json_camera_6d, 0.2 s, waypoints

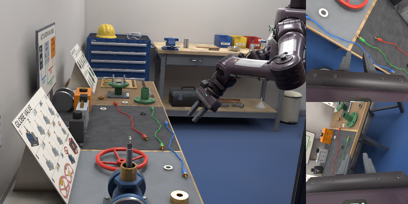R 378 -137 2047, -82 46 35, 57 54 62, 29. L 164 58 1517, -60 74 29, -43 -61 67, 29. Base. Camera 627, 5 -96 -28
{"right": {"position": [0.378, -0.137, 2.047], "rotation": [-0.098, -0.708, 0.699, 0.568, 0.537, 0.624], "gripper": 0.029}, "left": {"position": [0.164, 0.058, 1.517], "rotation": [-0.670, -0.277, -0.689, -0.433, -0.607, 0.666], "gripper": 0.029}, "base": [0.000, 0.000, 0.000]}

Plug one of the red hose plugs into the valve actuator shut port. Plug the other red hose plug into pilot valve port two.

{"right": {"position": [0.376, -0.129, 2.040], "rotation": [0.009, -0.741, 0.671, 0.553, 0.563, 0.615], "gripper": 0.029}, "left": {"position": [0.167, 0.063, 1.523], "rotation": [-0.597, -0.253, -0.761, -0.519, -0.602, 0.607], "gripper": 0.029}, "base": [0.000, 0.000, 0.000]}
